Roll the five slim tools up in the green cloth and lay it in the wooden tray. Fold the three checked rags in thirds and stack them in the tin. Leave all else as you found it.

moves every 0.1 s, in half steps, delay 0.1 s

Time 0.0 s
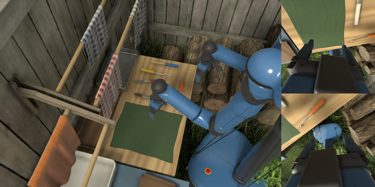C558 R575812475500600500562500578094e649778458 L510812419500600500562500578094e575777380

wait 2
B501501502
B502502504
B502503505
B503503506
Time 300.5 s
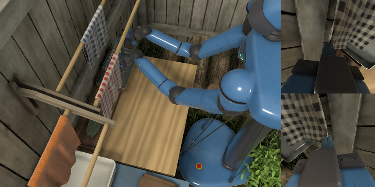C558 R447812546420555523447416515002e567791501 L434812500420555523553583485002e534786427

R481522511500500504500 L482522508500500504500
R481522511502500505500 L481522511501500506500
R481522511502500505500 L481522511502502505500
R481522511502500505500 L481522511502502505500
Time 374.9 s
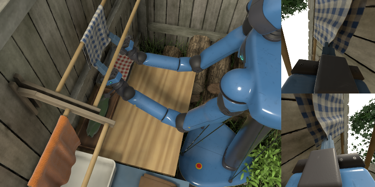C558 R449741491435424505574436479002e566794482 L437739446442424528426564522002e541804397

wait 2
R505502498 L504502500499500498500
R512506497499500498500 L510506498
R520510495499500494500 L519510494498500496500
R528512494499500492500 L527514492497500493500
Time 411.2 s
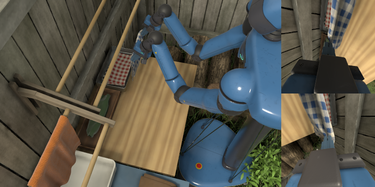C558 R490785532450585515418448524002e570793501 L477785485449585515581553476002e541789429

R506514495497500488500 L507514497496500486500
R505510498498500490500 L505510496498500490500
R504506498 L503508497
R502502499499500498500 L502504499499500498500
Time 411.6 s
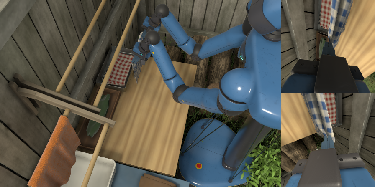C558 R491787532456589513415454524002e569792501 L478787485456589513585546475002e540788429

hold
hold
hold
hold
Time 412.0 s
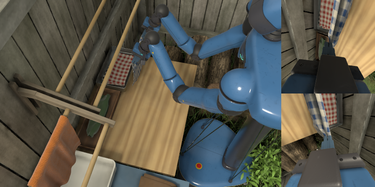C558 R491787532456589513415454524002e569792501 L478787485456589513585546475002e540788429

hold
hold
hold
hold
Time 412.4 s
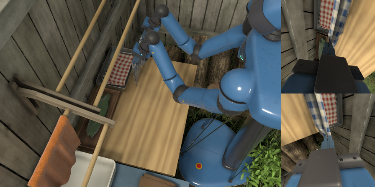C558 R491787532456589513415454524002e569792501 L478787485456589513585546475002e540788429

hold
hold
hold
hold
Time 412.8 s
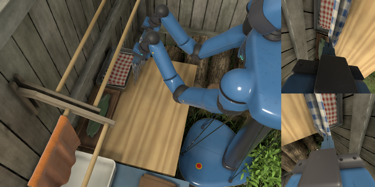C558 R491787532456589513415454524002e569792501 L478787485456589513585546475002e540788429

hold
hold
hold
hold
hold
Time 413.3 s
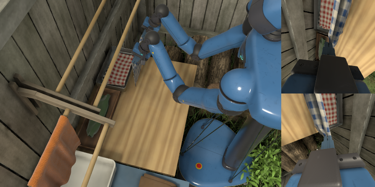C558 R491787532456589513415454524002e569792501 L478787485456589513585546475002e540788429

hold
hold
hold
hold
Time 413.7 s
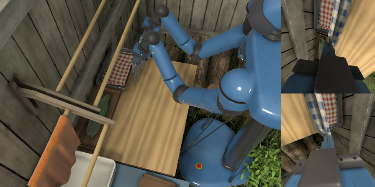C558 R491787532456589513415454524002e569792501 L478787485456589513585546475002e540788429

R500496500501500502500 L500496500501500502500
R498490501502500504500 L498490501502500504500
R494482501501500508500 L494482501502500510500
R492476501504500514500 L492476501504500514500
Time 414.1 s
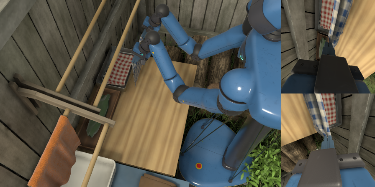C558 R490785532453587514416451524002e569792501 L477785485453587514583549475002e540788429

R490474502505500515500 L490474502505500515500
R488474503506500517500 L488472503505500515500
R485472505506500517500 L486472502504498518500
R485474505505500515500 L484476503505500515500
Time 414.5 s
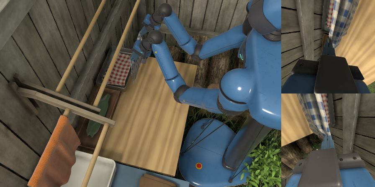C558 R488781532444581516422442522002e569792501 L475780485444581516578558477002e541788429

R486480504504500514500 L485482505504500514500
R486488502502500510500 L485488505502500510500
R484494503501500508500 L485494505501500508500
R483498506502500505500 L484496503502500505500
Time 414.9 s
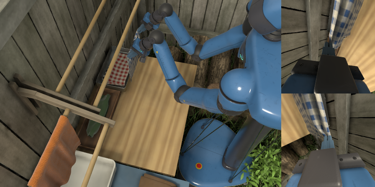C558 R485777533437576518427435521002e570793501 L471777486437575518572566479002e542789430

R481500506502500504500 L482500504502500504500
R478500505502500504500 L478500505
R478500505 L476500506502500504500
R478500505502500504500 L476500506
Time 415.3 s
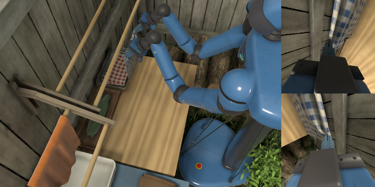C558 R480777535435574519429432520002e569792501 L466777488435573519570568479002e540788429

R479500507 L478502505
R479500507 L481500506501500502500
R481500506501500502500 L483500506
R483502506 L482500504499500503500
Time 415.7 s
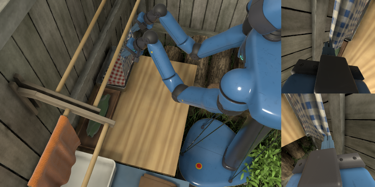C558 R475777536434573519430431520002e567790502 L462778489434573519570569480002e538786430

R486502504 L484502503
R488502503501500502500 L488502503501500502500
R490504502 L492504501
R494506501 L494508501
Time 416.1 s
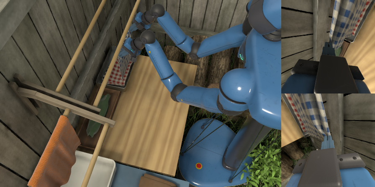C558 R472778537433572519431430519002e566789502 L459778490433572519569570480002e537786430

R496512502 L495512502
R496516502499500498500 L496514502499500498500
R496516502 L496516502
R496514502 L496516502499500498500
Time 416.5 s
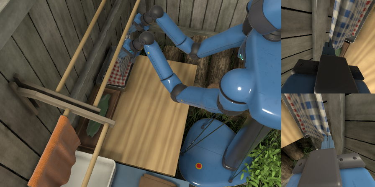C558 R471781537434572519430431520002e566790502 L457781490434572519569569480002e537786429

R498512501499500498500 L497512499
R498508501 L499506498
L500502500
hold
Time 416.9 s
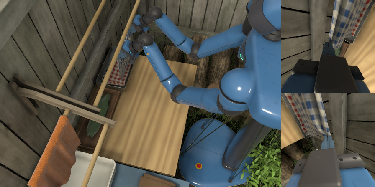C558 R470783538434573519430432520002e567790502 L457783490434573519570568479002e537787429

hold
hold
hold
R502498499
L502498499
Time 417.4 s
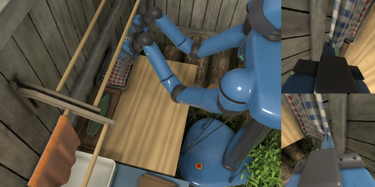C558 R470783538434573519430432520002e567790502 L457783490434573519570569479002e537787429

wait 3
R500498500
hold
hold
R502504499 L500502500
R502508499 L500506500
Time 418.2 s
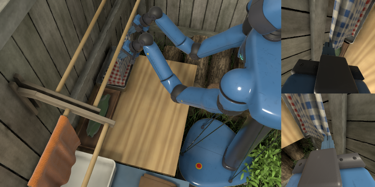C558 R471784538434573519430432520002e567790502 L457783490434573519570569479002e537787429

R500514500 L502510499
R500516500 L502514499
R503520501 L502516499
R503520501 L502518499
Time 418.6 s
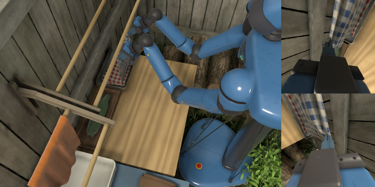C558 R471787538434573519430432520002e568792501 L457786490434573519570569479002e538788428

R502520499 L503516501
R500518500 L499514503
R495514502 L495514502
R487512506 L488514503
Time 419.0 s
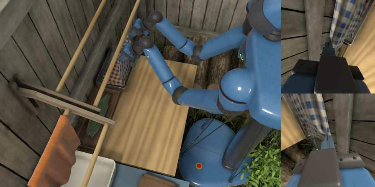C558 R470791538434573519430432520002e570793500 L457790491434573519570569479002e539789427

R479512507501500502500 L481512506
R475512509 L473510508501500502500
R474510510501500502500 L471510509
R475508509 L475510507501500502500
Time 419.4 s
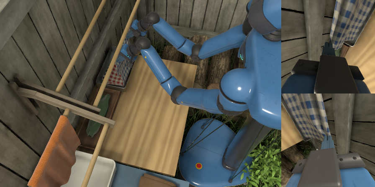C558 R466794540434573519430431520002e569792501 L452793492434573519570569479002e537788427

R481506506501502502500 L481506506
R488502503 L488502503501500502500
R496500500501500502500
R500498500
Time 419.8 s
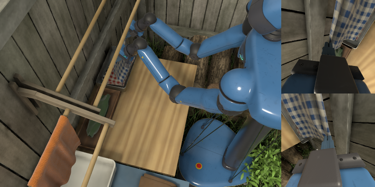C558 R462795541433572520431430520002e566790501 L449794494433572519569570480002e535786428

hold
hold
L500500500
R500500500
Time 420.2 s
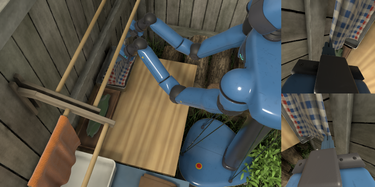C558 R462795541433572520431430520002e567790501 L449794494433572519569570480002e535786428

hold
hold
hold
hold
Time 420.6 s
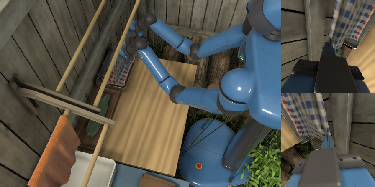C558 R462795541433572520431430520002e567790501 L449794494433572519569570480002e535786428

hold
hold
hold
hold
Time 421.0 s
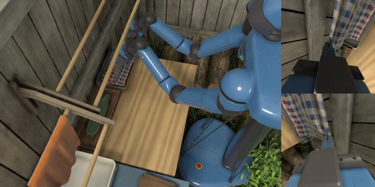C558 R462795541433572520431430520002e567790501 L449794494433572519569570480002e535786428

hold
hold
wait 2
R498502501 L498502501
R495506502 L495506502
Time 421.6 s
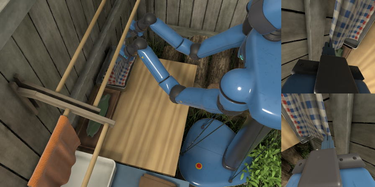C558 R462795541433572520431430520002e567790501 L449794494433572519569570480002e535786428

R489512505501500502500 L487512506501500502500
R483518506 L483518506502500504500
R479522507502500504500 L479524507
R475524509 L477526508502500504500
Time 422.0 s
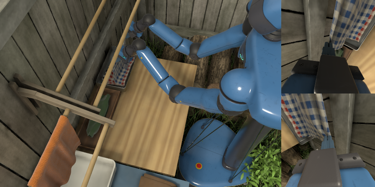C558 R459799542433571520432430519002e566789502 L446797495432571520568571480002e534785428

R475526509500500504500 L475526509
R475526509501500506500 L475528509502500504500
R478526510 L475526509502500504500
R480524509502500504500 L480524509500500504500
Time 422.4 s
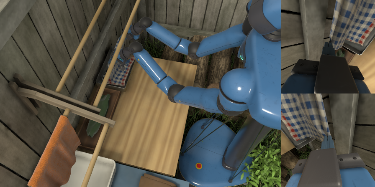C558 R453805544430569520434428519002e564788502 L440804497431569520566572481002e533784428

R480522509 L482522508
R482524508502500504500 L482524508502500504500
R481524506 L479524507
R479524507502500504500 L479526507502500504500
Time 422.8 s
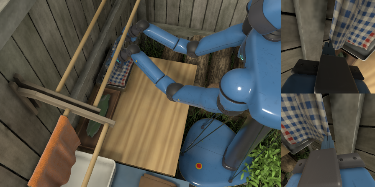C558 R449809546429567521435426518002e563786503 L436808499429567520565574481002e531782429

R480524509 L479526507
R480526509502500504500 L481526506501500502500
R480522509 L482522508502500504500
R484522507501500502500 L484522507
